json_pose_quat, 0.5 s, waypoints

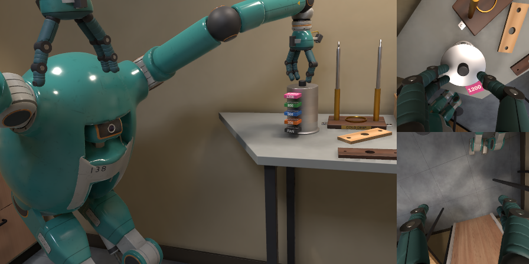R 403 -250 315, 0 0 -100, 0 100 0, 126, tips 0 -75 146, 12 74 147, -12 74 147. L 502 523 182, -1 0 -100, 87 -50 -1, 51, tips 0 35 145, 12 -33 146, -12 -33 146. Base. Camera 969 -656 382, -58 76 -28, 80 59 -8
{"right": {"position": [0.403, -0.250, 0.315], "rotation": [0.000, 0.000, -1.000, 0.000], "gripper": 0.126, "thumb": [0.000, -0.075, 0.146], "index": [0.012, 0.074, 0.147], "middle": [-0.012, 0.074, 0.147]}, "left": {"position": [0.502, 0.523, 0.182], "rotation": [0.004, -0.866, -0.501, 0.001], "gripper": 0.051, "thumb": [0.000, 0.035, 0.145], "index": [0.012, -0.033, 0.146], "middle": [-0.012, -0.033, 0.146]}, "base": [0.000, 0.000, 0.000]}

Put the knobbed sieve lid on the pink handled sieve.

{"right": {"position": [0.402, -0.250, 0.315]}, "left": {"position": [0.409, 0.480, 0.227], "rotation": [0.002, -0.865, -0.502, 0.001], "gripper": 0.126, "thumb": [0.000, 0.073, 0.146], "index": [0.012, -0.072, 0.147], "middle": [-0.012, -0.073, 0.146]}}
